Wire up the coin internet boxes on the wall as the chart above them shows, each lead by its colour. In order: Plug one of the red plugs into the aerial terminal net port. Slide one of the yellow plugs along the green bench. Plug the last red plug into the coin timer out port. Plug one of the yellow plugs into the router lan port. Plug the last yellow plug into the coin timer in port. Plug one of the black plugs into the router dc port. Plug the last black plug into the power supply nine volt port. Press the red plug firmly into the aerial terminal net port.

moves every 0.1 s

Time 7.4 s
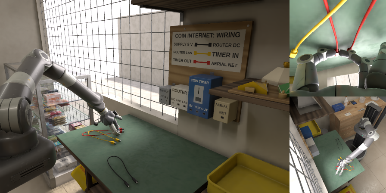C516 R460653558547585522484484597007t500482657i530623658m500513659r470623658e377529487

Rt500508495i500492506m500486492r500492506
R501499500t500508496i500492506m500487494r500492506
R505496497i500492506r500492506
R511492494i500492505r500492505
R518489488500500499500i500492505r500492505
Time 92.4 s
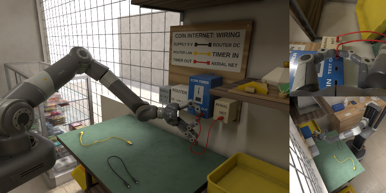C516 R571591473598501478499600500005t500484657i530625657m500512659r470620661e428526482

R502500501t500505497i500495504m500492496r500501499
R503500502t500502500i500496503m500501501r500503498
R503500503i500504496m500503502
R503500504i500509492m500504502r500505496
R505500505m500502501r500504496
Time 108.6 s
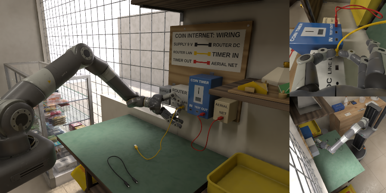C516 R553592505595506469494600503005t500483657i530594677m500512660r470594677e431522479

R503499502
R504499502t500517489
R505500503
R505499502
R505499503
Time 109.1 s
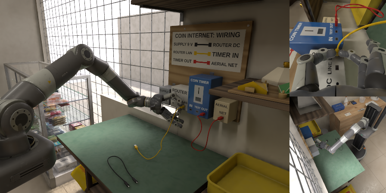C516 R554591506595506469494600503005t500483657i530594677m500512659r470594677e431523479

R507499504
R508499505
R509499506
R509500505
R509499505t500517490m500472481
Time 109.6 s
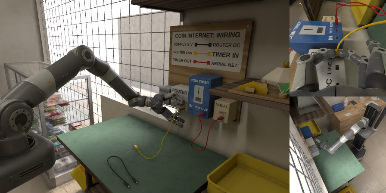C516 R555592507595506469494600503005t500483656i530594677m500512659r470594677e432525479

hold
hold
hold
R507499503t500509496m500484492
R505499502t500499500m500499500
R504499501t500498500m500501500
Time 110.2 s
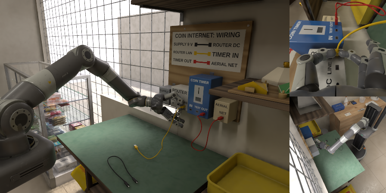C516 R555591507595506469494600503007t500482657i530594677m500513659r470594677e432524479

R503499500t500497500m500502500
R500500498t500496500m500502500
R498500497t500492501i500509496m500509500r500509496
Rt500492501i500517491m500511500r500519490
R498500499t500496501i500517490m500507500r500523486
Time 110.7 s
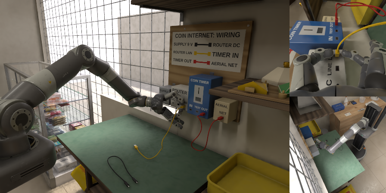C516 R556591506595506469494600503025t500475657i530606671m500523660r470607670e432524479

R492499500i500515490r500519487
R484498502i500514490r500512491
R477499502i500512491r500507494
R472499499r500504496
R463498493499500500500i500504497
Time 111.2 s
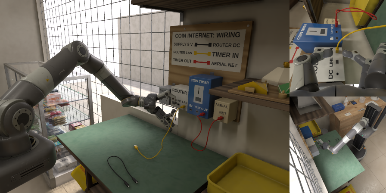C516 R544591506595506470494600503026t500474658i530623658m500524660r470621660e426519480

R454500486497501501500r500504496
R451507482495501501500e476484498
R452517482493500503500r500505496
R455528490493498507500
R458534500494497512500
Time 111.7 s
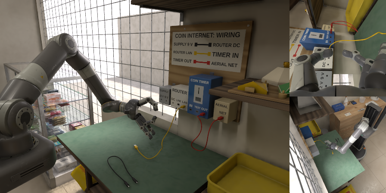C516 R518600499595511472486599492026t500474658i530624657m500524660r470624658e413511479

R463534506497494519500
R469531507501491524500
R476524504503490526500
R481518503505489527500
R486514503507489527500
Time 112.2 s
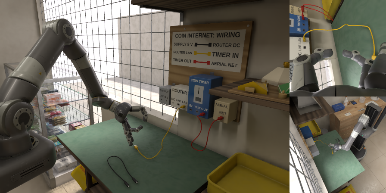C516 R502615502585552490447584488026t500474658i530624657m500524660r470625657e416497466

R489511501508489527500
R492510501508489527500
R494509501508489526500
R496507501508490523500
R498505500508492519500
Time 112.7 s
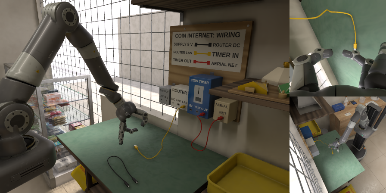C516 R498621503556582511419557484026t500474658i530624657m500524660r470625657e427484446

R498505500507493517500
R499505500506493515500
R501505500505494513500
R501505500504495511500
R500505501504496511500
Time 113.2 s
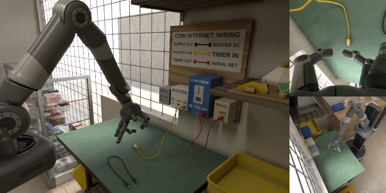C516 R496624504530592525409535479026t500474658i530624657m500524660r470625657e443484432

R500505500505496511500
R500505499505495512500
R500506500506495513500
R501507500506495513500
R501508500506495514500
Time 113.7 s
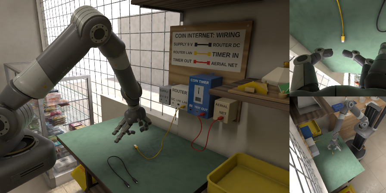C516 R494627504506594534405516473026t500474658i530624657m500524660r470625657e463494414

R500511500507494517500
R500514500508493519500e542551463
R500520500508493519500e537555472
R498527502508493518500e534562478
R499530501506495514500e526556484
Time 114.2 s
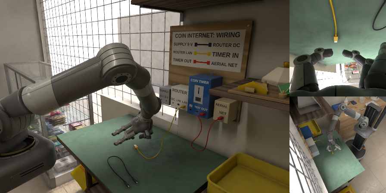C516 R492638505470585544409488461026t500474658i530624657m500524660r470625657e484521397

R500526499e516541490
R499516500501499501500e508523494
R499506500
hold
hold
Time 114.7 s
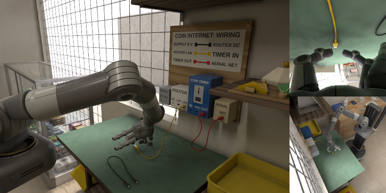C516 R492644504467583545410486459026t500474658i530624657m500524660r470625657e488533395

R500500500
hold
hold
R500504501500501500500
R500508502500502500500e503509498
R500509502500503501500e504513496
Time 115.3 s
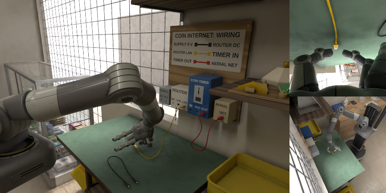C516 R492646505468583545409486461026t500474658i530624657m500524660r470625657e489535394

R500509501e503511497
R500509501501501500500e502508499
R500508501e502507501
R500507500e501504501
R500507500e501504502
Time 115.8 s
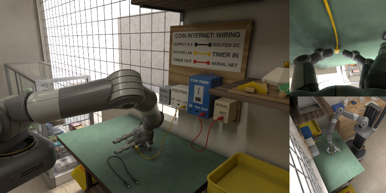C516 R493651505468583546408486463026t500474658i530624657m500524660r470625657e490539394

R500506500e501504501
R500505500e501503501
R500503500e501503502
R500502500e500501500
Re500501500
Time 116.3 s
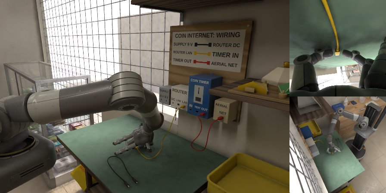C516 R493652506469583547408486463025t500475657i530624657m500524660r470625657e491541394

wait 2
Rt500504501m500496501
hold
Rm500495500
Rt500503501m500495500
Rt500503501m500495500
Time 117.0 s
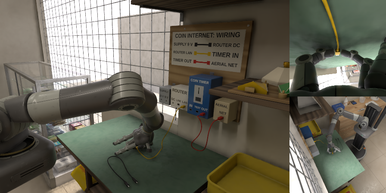C516 R493653505469583547408486463017t500478657i530624657m500519660r470625657e491541394

Rt500503500m500495500
Rt500503500m500495500
Rt500504500m500498500
Rt500502499i500499501m500494497r500498501
Rt500509494i500494505m500483489r500495504
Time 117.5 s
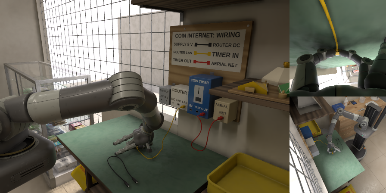C516 R493653505469583547408486463009t500481658i530624658m500514660r470623658e491541394

Rt500515490i500493506m500474482r500493506
Rt500517489i500492506m500472480r500492506
R500498499t500518489i500492506m500471481r500492506
R502491499i500492506r500492506
R506482498499501500500i500492505m500474482r500492505
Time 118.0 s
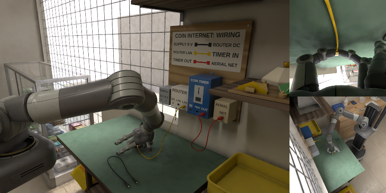C516 R493650505469583546408486463007t500482658i530612667m500512660r470612667e490540394

R509475496t500514491i500492505m500478486r500492505
R513467493498505499500t500511494i500492505m500484490r500492505
R519460488496512498500t500509495i500492505m500487492r500492505
R523457484494518497500t500510494i500492505m500485491r500492505
R526460481494522497500t500512493i500493503m500483489r500492504
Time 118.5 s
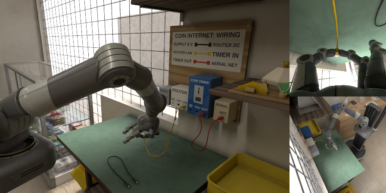C516 R504630499482587546402488485007t500482658i530600674m500512660r470600674e484521390

R528464480494524497500t500513492i500496502m500480487
R528468479495525497500t500515490m500477484
R528470479497525496500t500517489i500497501m500475482r500498501
R528472478498526496500t500519488i500498501m500472480
R529474478499526496500
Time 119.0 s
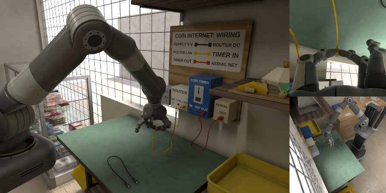C516 R521613487510590542406494535007t500482658i530595676m500512660r470595676e468497390

R532473479500525495500t500520487i500499500m500471480
R534471481501525495500i500499500m500471479
R538469485502524494500
R538470494502520495500
R535474504502515496500
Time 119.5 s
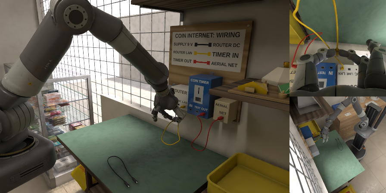C516 R541597480535587536429499571007t500482659i530594676m500512661r470595677e455485397

R529480509501509497500
R520486511500504498500
R511493508500501499500t500519488m500472481r500499500
R504497504t500516490i500497501m500477485r500497501
Rt500512492i500494502m500482489r500495502
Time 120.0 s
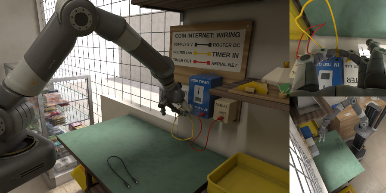C516 R549591484538586534434500575007t500482659i530593677m500512661r470593677e456486403

Rt500510493i500496501m500485491r500497501
Ri500501500r500499500
Rr500502499
hold
Rt500510494i500502499r500503499
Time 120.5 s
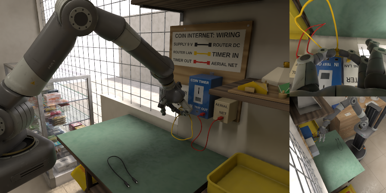C516 R549591484539586534434500575007t500482659i530593677m500512661r470592677e456486403

hold
R501500501499500501500
R502499502497500503500
R504497504496500504500
R505497504496500505500
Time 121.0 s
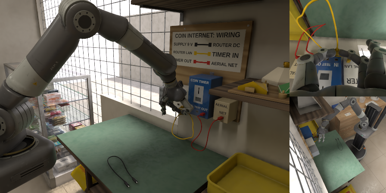C516 R550590485535589530433500575007t500482659i530594676m500512661r470594677e458488404

R504497503496501505500
R504497503495501505500
R505497505496500503500
R507499507
R508500507
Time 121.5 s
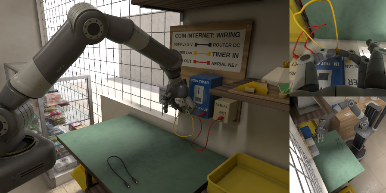C516 R553590487529592525434501575007t500482659i530594676m500512661r470594677e462492409

R509500507500500500500
R508500507
R506499506
R504499504
R504500504
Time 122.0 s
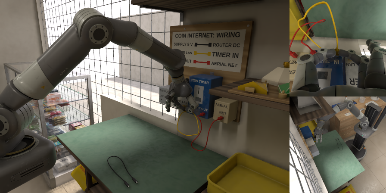C516 R556589490529592525434501575007t500482659i530594676m500512661r470594677e465495412

R505500504
R504500503
R502500502t500512494m500482490
Rt500513492i500501500m500480487
Rt500515491m500477485
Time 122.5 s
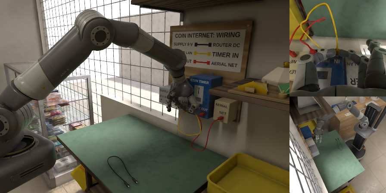C516 R557590491529592525434501575007t500482659i530594676m500512661r470594677e466497413

Rt500517489m500474483
Rt500519488m500472480
R502500502t500521486m500469477
R503500503
R503500504
R504500504
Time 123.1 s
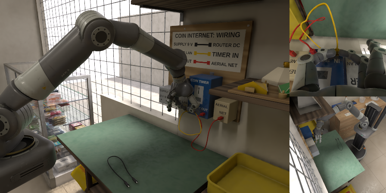C516 R558589492529592525434501575007t500482659i530595676m500512661r470594677e466497413

R504500504
R505500505
R506500506
R507500507
R508500508
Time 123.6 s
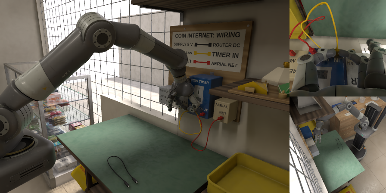C516 R559589493529593525434501575007t500482659i530595676m500513661r470594677e467498414

R508500508
R508500507
hold
hold
hold
R504501504m500469478r500501499
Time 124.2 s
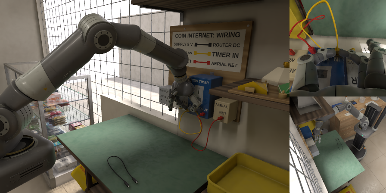C516 R560589493529593525434501575007t500482659i530595676m500513661r470594677e468499415

R503501503t500514491i500507496m500478485r500506497
R502501502t500502497i500517491m500496494r500520489
R501501501t500493500i500521487m500509499r500523487
R500501501t500491501i500519487m500512500r500520487
R498500499t500491500i500514489m500513502r500514489
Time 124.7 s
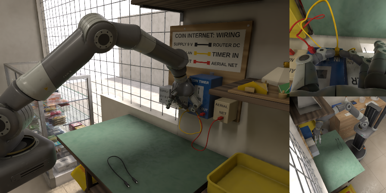C516 R560590494529592525434501575012t500480658i530613667m500515658r470614666e467499415

Rt500496499i500510492m500510501
R498499499t500499499m500507501
R496495497i500502498
R493488494
R489481490m500501500
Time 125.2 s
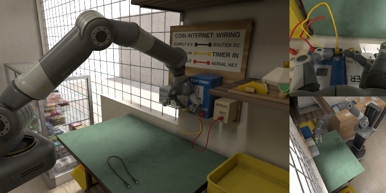C516 R558587492529592525434501575030t500474658i530624657m500528660r470624657e465496413

R484479487m500497500
R476479480498504501500m500496500
R467482472496510501500m500496500
R460494468494517501500
R458509467493523501500
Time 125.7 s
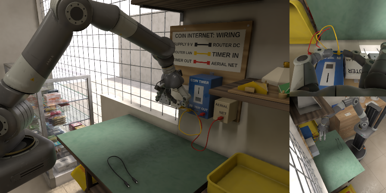C516 R543578479532593516445504584026t500474658i530625657m500524660r470624657e448482409

R461520471492526500500e470484510
R465525474492527498500
R467528476492527497500
R468528478493528496500
R469528479494528494500
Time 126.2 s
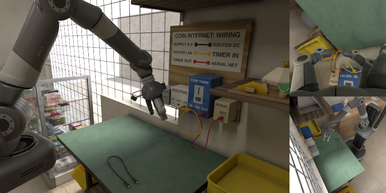C516 R523591463537592487494517598026t500474658i530625657m500523660r470624657e436476416

R470528479495527492500
R469529478497527491500
R468529478499527490500
R467530476503525490500
R466531475507523490500
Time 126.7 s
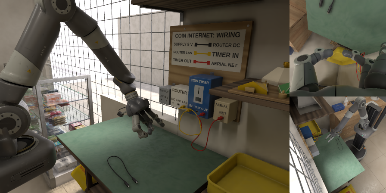C516 R506607450540585466546514588026t500474658i530625657m500523660r470624657e432477424

R466531474509522491500
R466531474509521492500e499500502
R469533476509518493500e505503505
R472536479508516494500e509508513
R477540483506514495500e515515521
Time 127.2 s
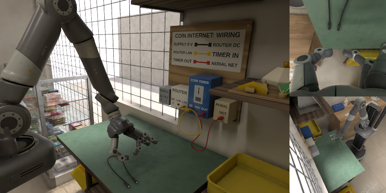C516 R489626436540585465576491565026t500474658i530625657m500523660r470624657e433478428

R485544489504510496500e522523527
R491541494503505498500e524525527
R496531497
R499518499
R500507500
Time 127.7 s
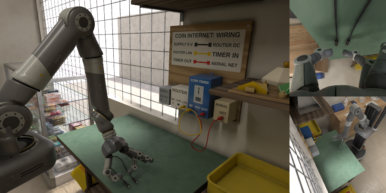C516 R484645433540585465581486557026t500474658i530625657m500523660r470624657e444489441

hold
hold
hold
hold
R500504501500501500500
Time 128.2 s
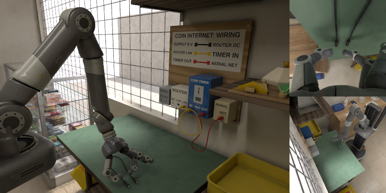C516 R484645433540585465581486557026t500474658i530625657m500523660r470624657e444490441

R500507502
R500509503500501500500
R500509502500501500500
R500508501
R500507500
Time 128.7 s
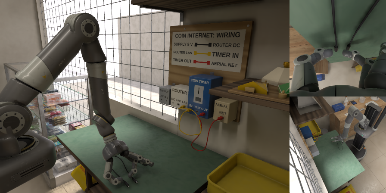C516 R484650434539585464582486556026t500474658i530625657m500523660r470624657e446494444

R500506500
R500505500
R500504500
R500504500
R500503500
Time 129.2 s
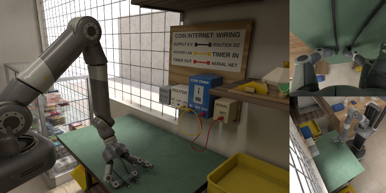C516 R484652434539585464582486556026t500474658i530625657m500523660r470624657e448496446

R500502500
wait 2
Rt500502501m500496500
Rt500503501m500495500
R500501501m500495500
Rt500504500m500495500
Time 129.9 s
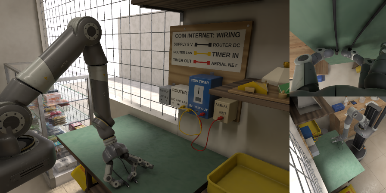C516 R484652434539585464582486556019t500477658i530625657m500519660r470624657e448496446

Rm500495500
Rt500503500m500495500
Rt500503500m500495500
Rt500504500m500495500
Rt500504500m500495500
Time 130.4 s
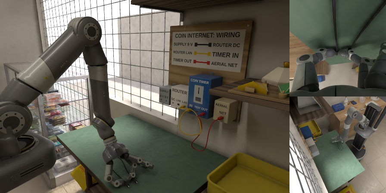C516 R484653434539585464582486556008t500481658i530625657m500512660r470624657e448496446

Rt500504500m500495500
Rt500499500m500499499
Rt500506497i500497503m500489493r500497503
Rt500513492i500494505m500479485r500493506
Rt500516490i500493506m500474481r500493506
